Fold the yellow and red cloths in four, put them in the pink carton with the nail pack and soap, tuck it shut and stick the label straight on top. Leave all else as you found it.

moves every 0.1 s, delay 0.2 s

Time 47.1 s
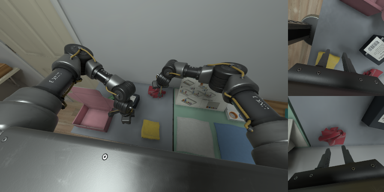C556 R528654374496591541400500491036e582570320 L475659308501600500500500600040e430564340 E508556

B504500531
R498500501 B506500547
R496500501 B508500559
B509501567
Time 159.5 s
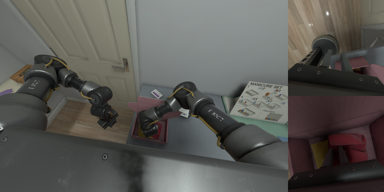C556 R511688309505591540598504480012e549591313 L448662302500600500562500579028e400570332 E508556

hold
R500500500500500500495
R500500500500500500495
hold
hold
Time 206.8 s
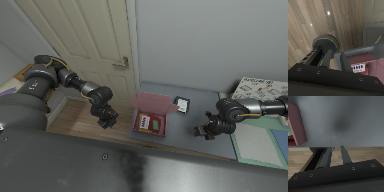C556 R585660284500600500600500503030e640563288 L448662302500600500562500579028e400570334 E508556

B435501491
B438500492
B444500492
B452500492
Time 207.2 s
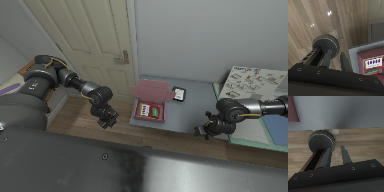C556 R585660284500600500600500503030e640563290 L448662302500600500562500579028e399571335 E508556

B463500493
B476500496
B489500498
hold
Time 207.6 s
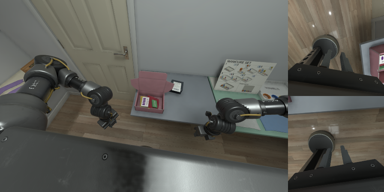C556 R585660285500600501600500503030e640563289 L448662303500600500562500579028e400571335 E508556

hold
hold
hold
R500499498
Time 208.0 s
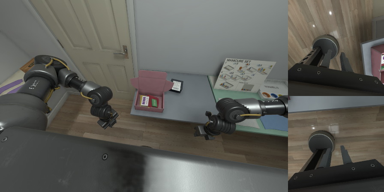C556 R585660284500600500600500503030e640563285 L448662302500600500562500578028e400571331 E508556

hold
hold
hold
R495494521501491501500 L506493523501518500500
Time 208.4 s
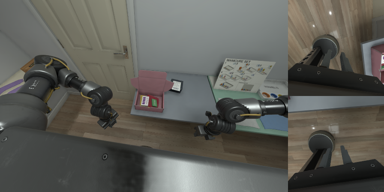C556 R585660284500600500600500503030e640563286 L448662302500600500562500579028e400571332 E508556

R489488541502483502500 L511485544503537501500
R485484554503478502500 L515481557504547501500
R485486554502478502500 L515482557504547501500
R486485555502478503500e487483517 L515482558504547501500e503475505
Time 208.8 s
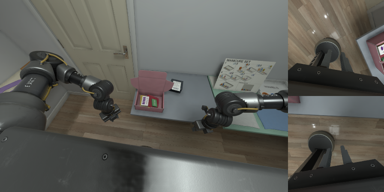C556 R582657295498600502598501518030e638561289 L451659313500600503584499555028e399567333 E508556

R486485554503478503500e486483516 L515481558504548501500e505476505
R487484552503478503500 L515481556504548501500e504478504
R486485552503478503500 L515481556504547500500e505479503
R486485554503477502500 L515481557504547498500
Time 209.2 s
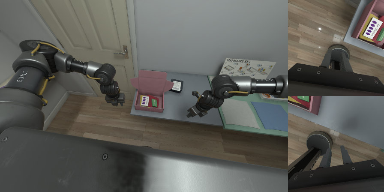C556 R577652314495600504590503544030e633554295 L456652333501600507600499501028e401557335 E508556

R486486553503477502500 L515482557503547497500
R485484554503478503500 L515481556503547496500
R485485553503478503500 L515481555503546496500
R486484553504478503500 L515481555503546496500
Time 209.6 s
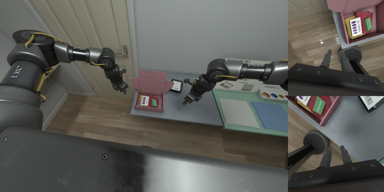C556 R572646335490599505572504570030e625549303 L462645356508599508580498440028e403549336 E508556

R487485552504478502500 L515482554503546496500
R487485553503478502500 L515483555502547496500e551485510
R486485553503478502500 L513483552502544497500
R486485553503478503500 L509487535503529498500
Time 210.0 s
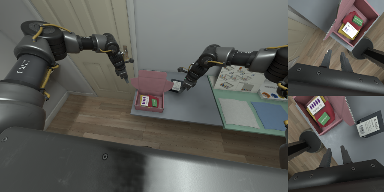C556 R565639359484599505543503590030e613546311 L469637381518598502520498402028e413544339 E508556

R487486549503479502500 L504494514502512499500
R491490531502486501500
R494494512 L497500499
R500499501
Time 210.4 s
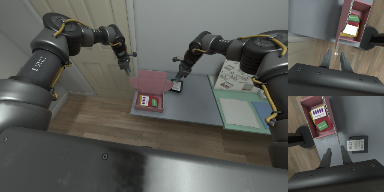C556 R560633379479598502515501599030e592543319 L472632392520598497486499401028e429540341 E508556

hold
hold
hold
hold
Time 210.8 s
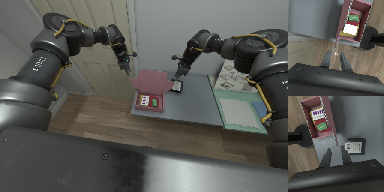C556 R560632381479598502513501599030e589543321 L472632393521598497486500401028e430541342 E508556

R497500500 L496501500
hold
L499500500
hold
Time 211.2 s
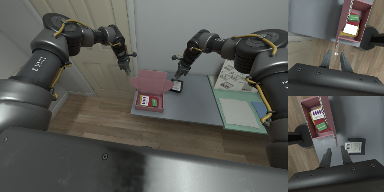C556 R560632381479598502513501599030e589544321 L471633392521598497487500401028e430541341 E508556

hold
hold
R497514500501500500500 L504515500
R495529501 L509529501500501500500
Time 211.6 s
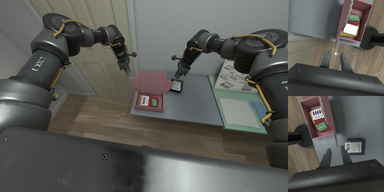C556 R559633381479598502513501599030e588544321 L471633393520598497487500401028e429541341 E508556

R495540501500501500500 L513540501
R497537503 L513536503
R497524502501501500500 L508524501
R498509500
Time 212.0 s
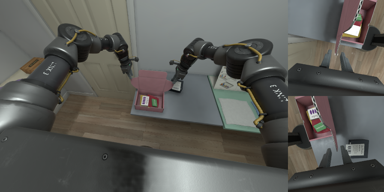C556 R558644381479598503514500599030e586550321 L475644393520598497486500401028e435548342 E508556

R499499499501500500500
R500498498500500500470 L500499498501500500472
hold
hold
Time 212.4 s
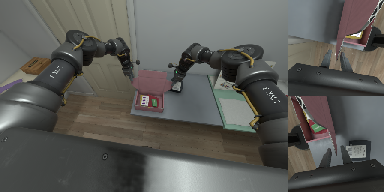C556 R557648381479598504515500599030e585555322 L476648393520598497486500401028e438553342 E508556

L500500501
hold
hold
hold
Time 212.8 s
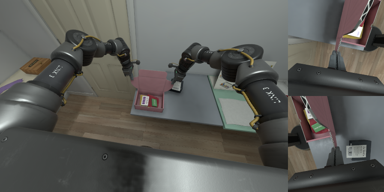C556 R557648381479598503515500599002e584555321 L476648393520598497486500401002e437553342 E508556

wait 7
L500499500
hold
hold
R498500494500511500500 L499499494500489500500
R496501489500524500500 L499499488500477499500
R494501485500533500500 L501499484500467499500
R492501484500538501500 L504499483500463499500
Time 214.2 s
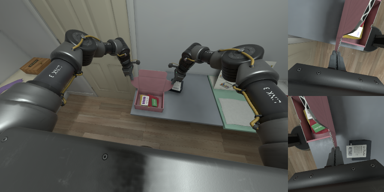C556 R557648381479598503516500599001e586554321 L476648393520598497487500401002e436552342 E508556

R490501485500540501500e518506495 L506499484500460499500
R488501486500540501500 L508500484500460499500
R486501488500540501500 L510500484500460498500
R484502487501540500500 L512502483501460498500
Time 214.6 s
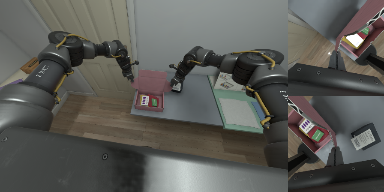C556 R554648375484598514564499577001e597556318 L477648386518598509539501408002e424553341 E508556

R483503487503540501500 L513502483503460497500
R482504487506539501500 L514504483506461496500
R482506487509538502500 L514505482508462495500
R484508487511534502500 L513507482510466494500
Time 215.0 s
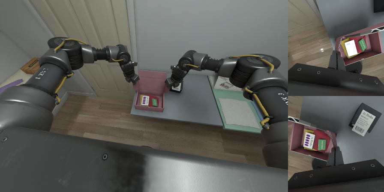C556 R548649370494597523595498531001e597560317 L481649380512597520582502443002e423558340 E508556

R486511485515527502500 L509510481514473493500
R490514483519519501500 L505513481517481493500
R493517481522509499500 L501517480521491494500
R496519480523502497500 L498519480522498495500
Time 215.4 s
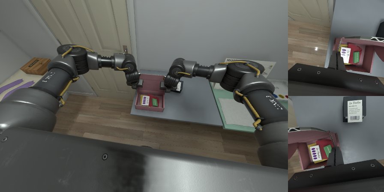C556 R542651365506592539599500484001e591567318 L486651373505592539599500486002e426565340 E508556

R498520481522498496500 L497520481522503497500
R499519484519497495500e491524494 L497519484520504498500e500521494
R499517488516497496500 L497517487517503499500
R499514491513499497500 L498515490513501498500
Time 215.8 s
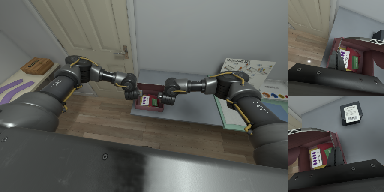C556 R540659357511576565598504479001e589578316 L486658365508576565600496492002e426576338 E508556

R500508495507500498500 L499509494507500499500
hold
R500500500500500500500
hold
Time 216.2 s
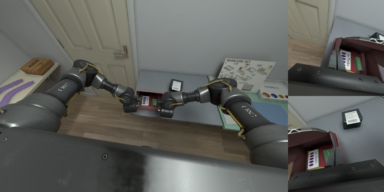C556 R539664353512561578598504482001e586586314 L485664361510561578599497489002e429580337 E508556

hold
hold
R500500500500500500524
hold
hold
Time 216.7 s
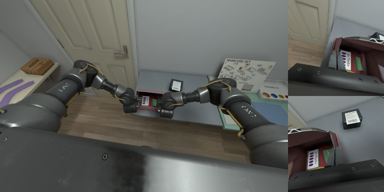C556 R539664353512561578598504482001e586586314 L485664361510561578599497489002e429580336 E508556

hold
hold
hold
hold
hold
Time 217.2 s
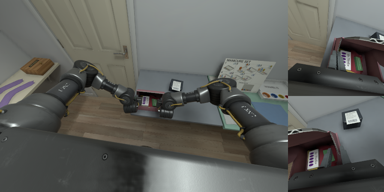C556 R539664353512561578598504482025e585586314 L485664361510561578599497489002e429580336 E508556

R500497497
R500491490499500501500
R499487485498500503500
R498486483498500503500e522549467
R502486488498500505500e525532472
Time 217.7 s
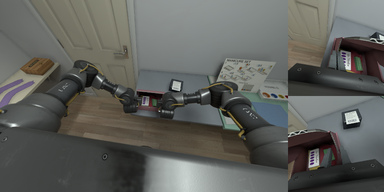C556 R539662351512562577598504482025e588589312 L485664361510561578599497489002e429580336 E508556

R509489493495500510500e532479500 L500501500500500499500
R511490498493500515500e537432522
R512492499490500518500e544431512
R514491499486499523500e560452486
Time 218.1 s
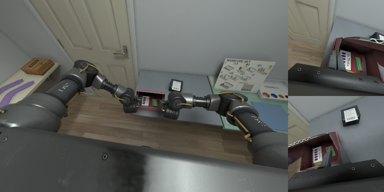C556 R541657347505567574597514482025e598596305 L485664361510561579599497489002e429580337 E508556

R517486499483498529500 L500500500
R519482501483498533500
R519480501483498534500
R519480501483498534500
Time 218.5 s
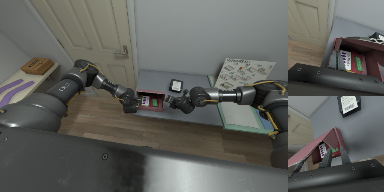C556 R546654346485577562590536477025e620575302 L485664361511561579599497489002e430580337 E508556

R519479501483498534500
R515481501482498533500
R510483501482498533500
R501487501482498533500
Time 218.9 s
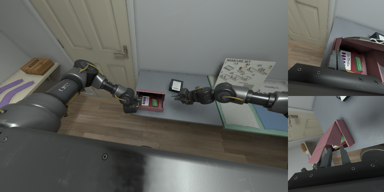C556 R554645347444572541563569465025e638570286 L485664361511561579599497489002e429580337 E508556

R494490501482499533500
R487493501482499533500
R483495500483499533500
R481496500483499533500
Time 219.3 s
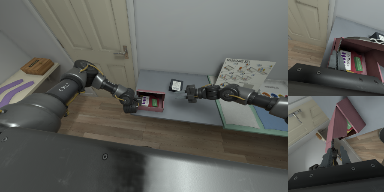C556 R554640347416548524529579446025e641574280 L485664361510561579599497489002e429580337 E508556

R480496501483499532500
R477497502486499526500
R473499503490499518500
R469499504495500510500
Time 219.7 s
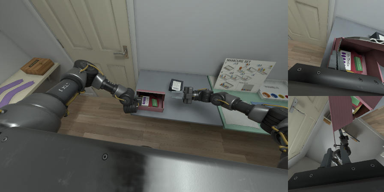C556 R547638348402512516497570428025e634590280 L485664361510561579599497489002e429580337 E508556

R468499505498500504474
R477500503500500501500
R489499502
hold
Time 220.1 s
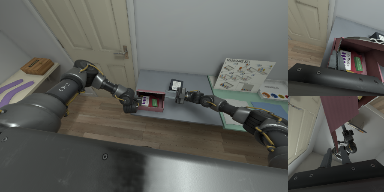C556 R535638349401500514489564424025e625600282 L485664361510561579599497489002e429580337 E508556

hold
hold
hold
hold
hold
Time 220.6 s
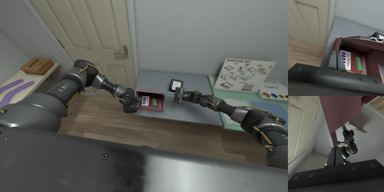C556 R534638349401500515489564424001e624601283 L485664361510561579599497489002e429580337 E508556

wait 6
R501499500
hold
hold
hold
L500500500499500500524
hold
hold
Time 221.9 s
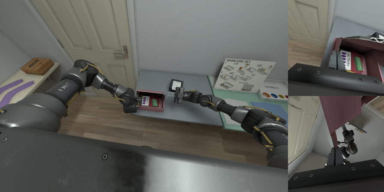C556 R534638349401500514489564424001e624600283 L485664361511561578599497489002e429580337 E508556

hold
R499500499 L500500500
hold
hold
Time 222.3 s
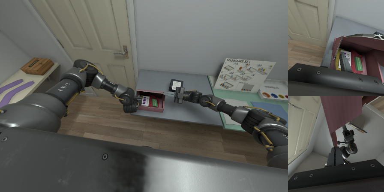C556 R534638349401500515488564424001e624600283 L485664361511562578599497489026e429580337 E508556

hold
L499497496
L497490487
L490487482498500500500
L475492487493500501500
L463499495487501502500
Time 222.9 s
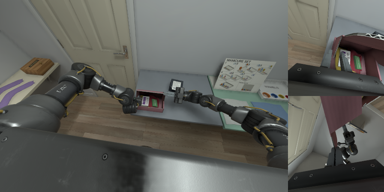C556 R534638349401500515488564424001e624600283 L484662358511562578599497489026e425583335 E508556

L455505500483501503500
R500503498506500499500 L455505498480501503540
R499510492520500497500e501498500 L458503490476501503540
R498516486532500495500 L467497480473502504540
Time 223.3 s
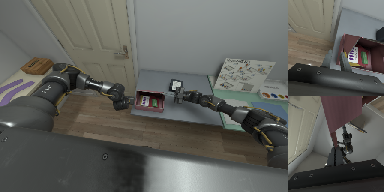C556 R534638349401500515489565425001e624601283 L470662356509576565599498489026e409581333 E508556

R498520485539500494500 L474491471469502505540
R499521488540500494500 L480487464467502506533
R499522490541500493500 L482483460466501506500
R499522492540501493500 L485485464471501505500
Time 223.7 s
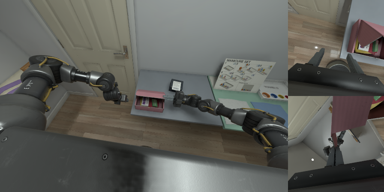C556 R533644344401500515494591459001e624601282 L457660347506595532599498487079e398570331 E508556

R499523494541501494500 L491490479482501503500
R499523497541501494500 L497497492
R499522500540500493500 L500500499498500501500
R500521502539500493500
